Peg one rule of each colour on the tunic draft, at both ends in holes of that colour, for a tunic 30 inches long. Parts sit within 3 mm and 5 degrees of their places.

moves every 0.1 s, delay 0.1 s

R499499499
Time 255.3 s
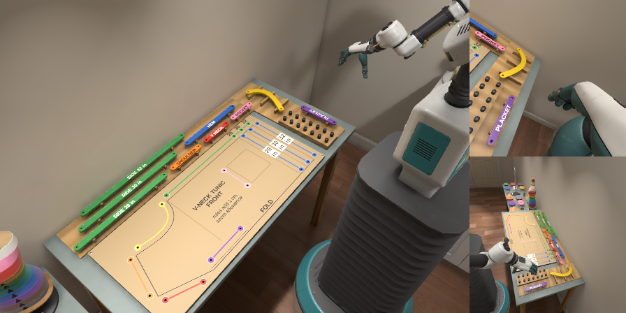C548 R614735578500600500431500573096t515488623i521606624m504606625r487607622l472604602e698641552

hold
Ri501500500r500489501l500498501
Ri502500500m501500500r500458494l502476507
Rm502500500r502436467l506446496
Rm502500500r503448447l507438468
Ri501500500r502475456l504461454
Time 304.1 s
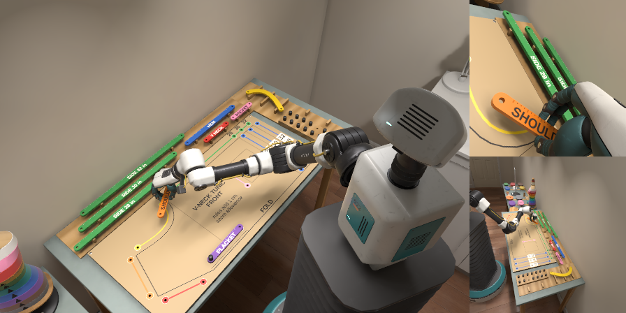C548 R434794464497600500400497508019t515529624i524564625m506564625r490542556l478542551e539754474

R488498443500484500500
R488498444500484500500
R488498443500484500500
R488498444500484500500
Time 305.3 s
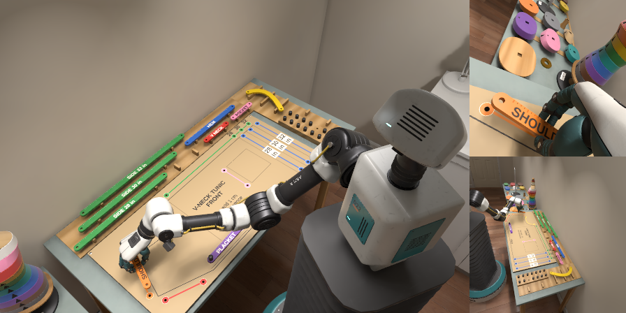C548 R419796399497600498416496446019t515529624i524564625m506564625r490542556l478542551e519756424

R501506498
R501500500
hold
hold
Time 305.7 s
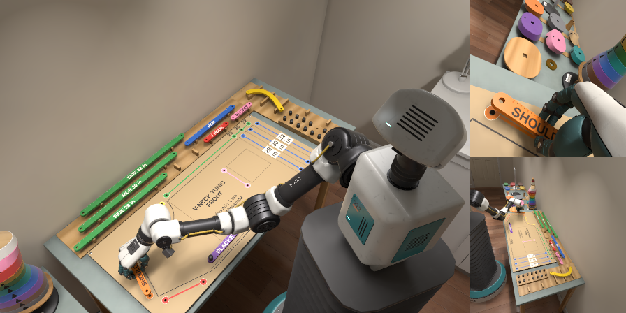C548 R419800397497600498417496445019t515529624i524564625m506564625r490542556l478542551e518755423

hold
R501506500500498500500
R502514500500497500500
R502517500
R501513500
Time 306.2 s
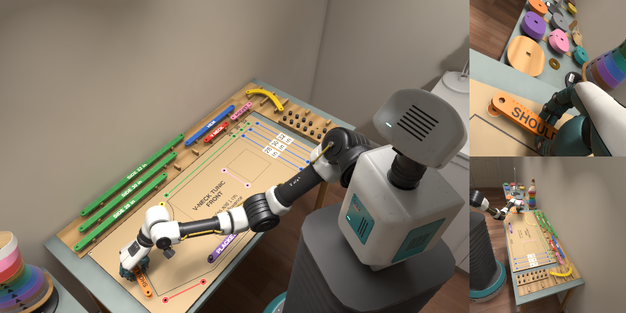C548 R419804397497600497418496443019t515529624i524564625m506564625r490542556l478542551e518755423

R501507500
hold
R502498499
hold
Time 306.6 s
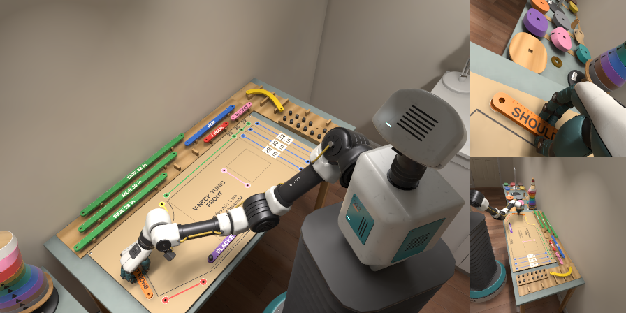C548 R419807397497600497418496443019t515529624i524564625m506564625r490542556l478542551e518755423

hold
Rt500506498i500497499m500496498
Rt499500500i500499500m500499500
Rt500498500i500502500m500502500
Rt500497500i500505500m500505500
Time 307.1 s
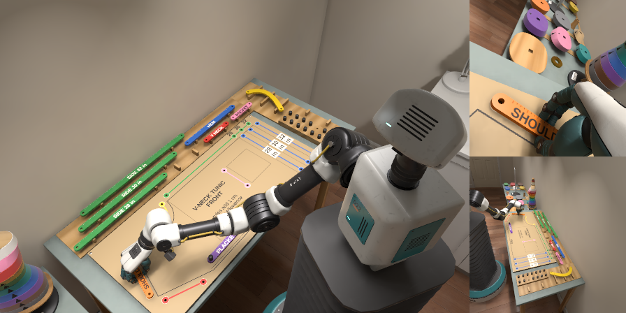C548 R419807397497600497418496443021t515528624i524564625m507564625r490542556l478542551e518755423

Rt500497500
Rm500504500
Rr500498503l500499501
Ri500501500r500499506l501498505
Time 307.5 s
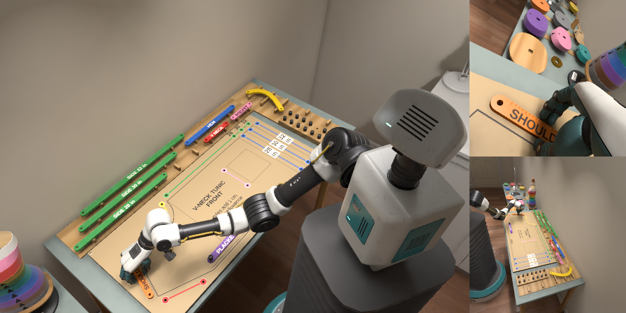C548 R419807397497600497418496443029t515525624i524569625m507569625r490542556l478542551e518755423

R501493500t500499500r500499505l500498504
R501484500l501498506
R501475500r500500502
R502469500r500500502l501500504
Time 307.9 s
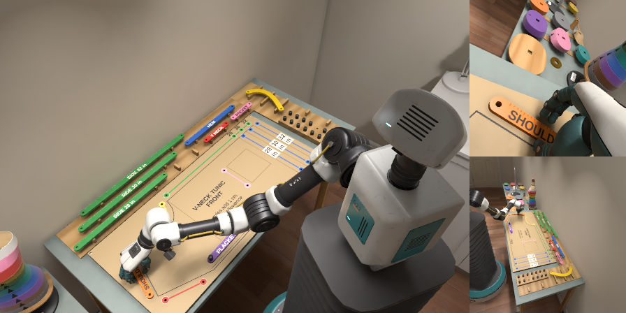C548 R419804397497600497418496443030t515524624i524569625m507570626r490540561l478539555e518755423

R504468500501498500500r500500502l500500502
R507472501501496500500r500500502
R509480501500494500500r500500502
R510489501500493500500r500500502
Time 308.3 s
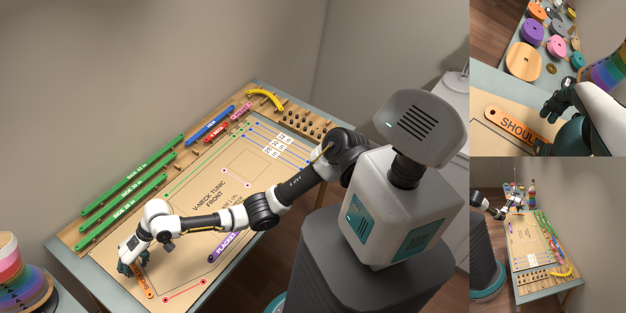C548 R420793397497600498419496441031t515524624i524570625m507570626r490540564l478539559e518755424

R508494501500494500500
hold
hold
hold
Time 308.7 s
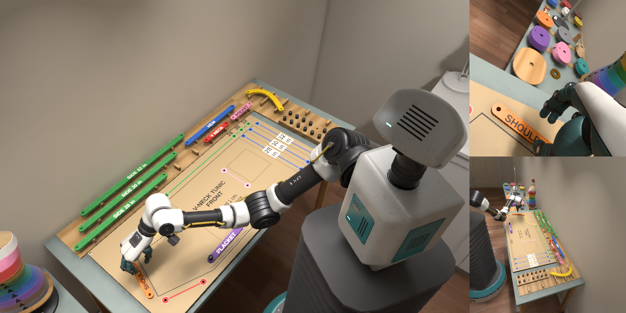C548 R423791398497600498424496435031t515524624i524570625m507570626r490540566l478539559e519756426

B499499499
B497496495
B493493488
B490489482
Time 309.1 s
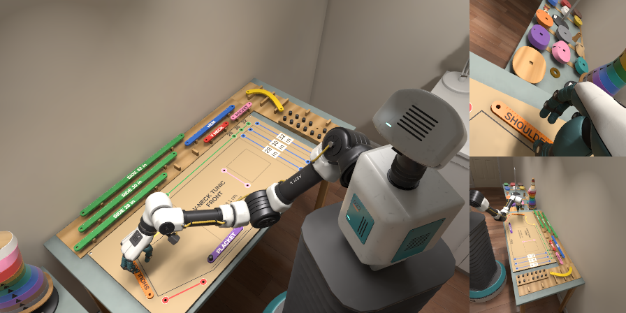C548 R423791400497600498423497436031t515524624i524570625m507570626r490540566l478539559e519756427

B486485476
B483481471
B480478465
B477476460
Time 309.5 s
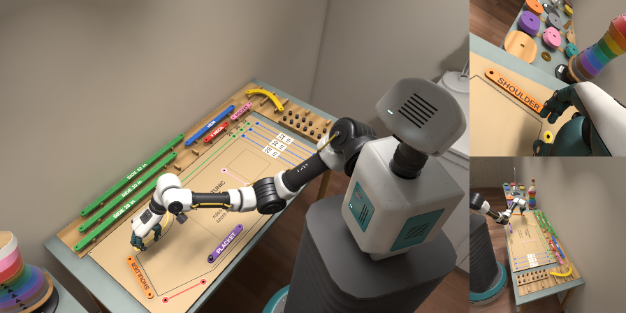C548 R428791422497600498419496442031t515524624i524570625m507570626r490540566l478539559e525756440

B474473455
B471471451
B469469448
B468467445
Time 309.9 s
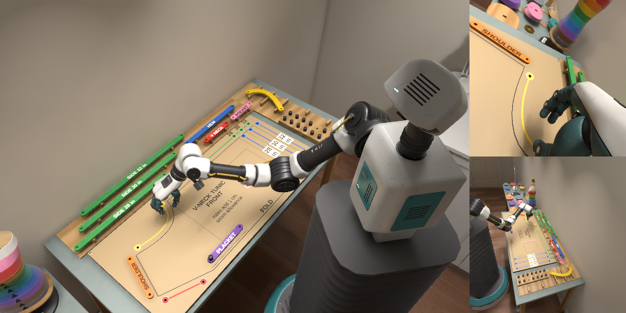C548 R441791458497600498412497453031t515524624i524570625m507570626r490540566l478539559e539756461

B467465443
B465465442
B464464440
B464464439
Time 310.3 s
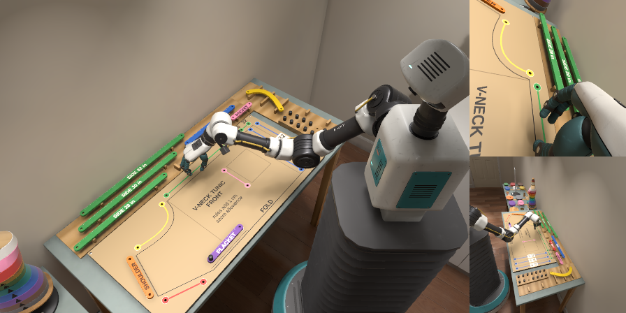C548 R464791501497600499405497469031t515524624i524570625m507570626r490540566l478539559e560756487

B465464440
B464464441
B466465442
B467466444
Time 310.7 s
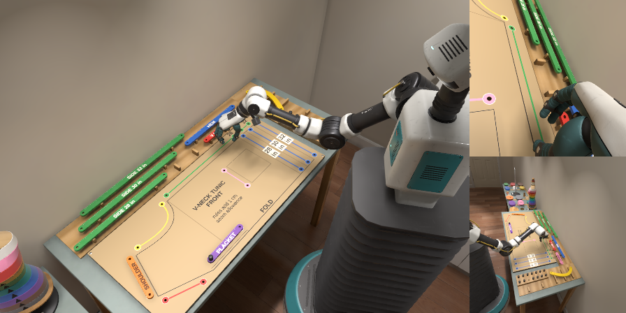C548 R495791540497600499401496486031t515524624i524570625m507570626r490540566l478539559e588756509

B469468447
B471471451
B473473455
B476475459
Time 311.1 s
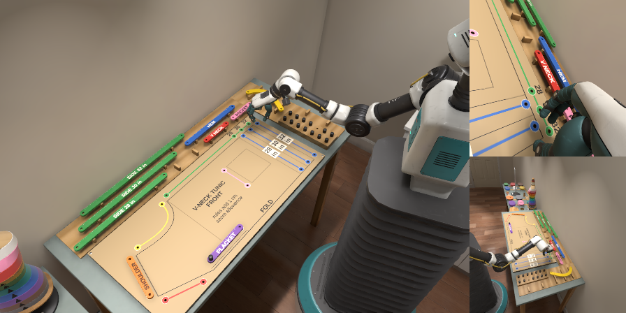C548 R527791569496600500400496502031t515524624i524570625m507570626r490540566l478539559e615756525

B479478464
B483482470
B486485475
B489488481
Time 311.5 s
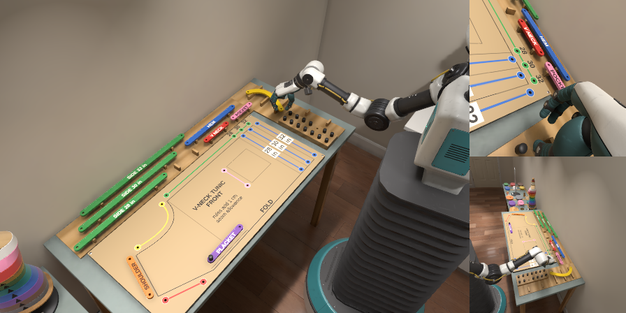C548 R551791586496600500401496512031t515524624i524570625m507570626r490540566l478539559e635756533

B493492487
B497496494
hold
hold
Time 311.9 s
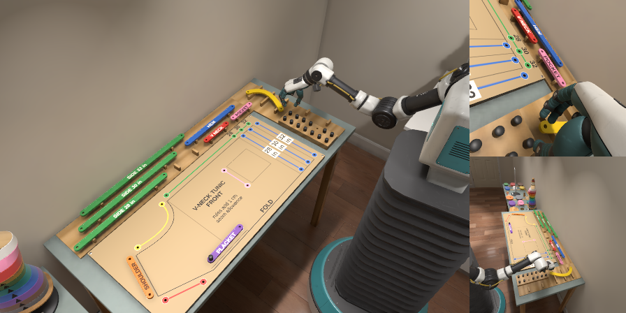C548 R559791590496600501401496515031t515524624i524570625m507570626r490540566l478539559e643756536

hold
hold
hold
R505508501t500504500i500496500m500495500
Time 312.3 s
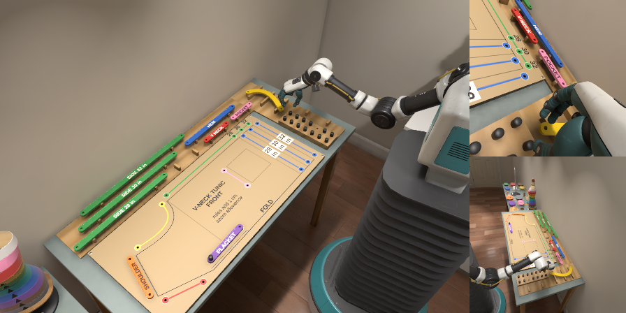C548 R558791590497600501401496515031t515524624i524570625m507570626r490540566l478539559e643756536

R508519503500501500500
R509525504t500504500i500496500
R507523504500501500500t500503500i499499500m500498499
R504519502t501507498i499497499m500496498r500500498l501501499
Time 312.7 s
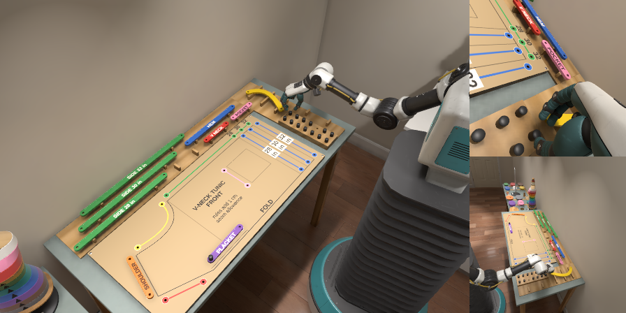C548 R561798592497600500401497516022t515528624i524565625m507565625r490540566l478539559e645757537

R502516499t500501500i500499500m500499500r501500500l501500500
R501509498t500504499i500498500m500498500r500500499l501500499
R500503498t500506498i500497499m499497499r500500497l500500497
Rt500498501i500501501m500502501r500500501l500500501
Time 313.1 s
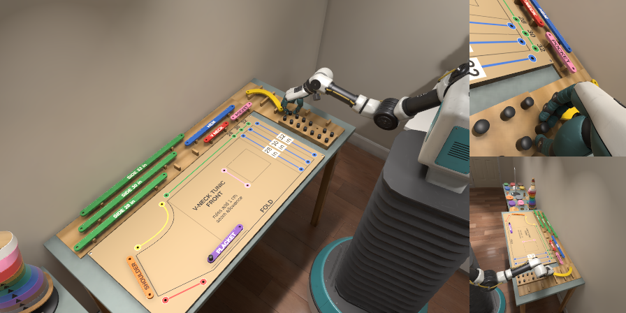C548 R562804593497600500401497516016t515532623i524564625m507563625r490540565l479539559e646757536

Ri500502501m500503501r500500502
Rr500500502l500500502
Rt500503501i500495500m500495500r500500501
Rt500505500m500495500
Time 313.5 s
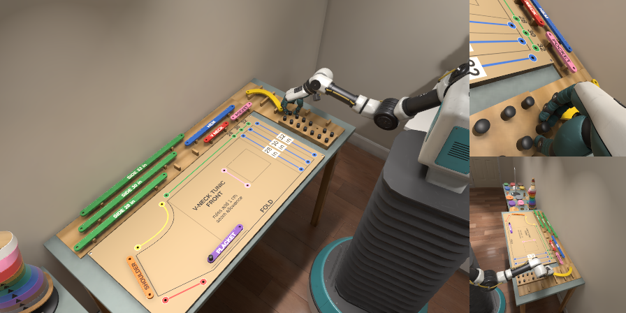C548 R562804592497600500401497516020t515530624i523565626m506564625r490540566l479539559e646757536

Rt500506500i500494500m500495500
Rt500503499i500498499m500499499
Rt500507498i500497499m500497499r500500499l500500499
Rt501511496i499495498m500495498r500500497l501500497
